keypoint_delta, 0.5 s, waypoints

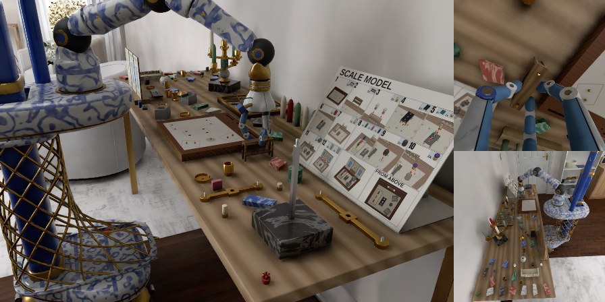R 92 409 1020, 0 100 0, -37 0 93, 25, tips 0 -22 147, 16 11 146, -16 11 146. Base. Camera 1231, 0 40 92, 100 0 0

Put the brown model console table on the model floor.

R499485500495499514506499486t500512494i498492497m502492497 B500500500
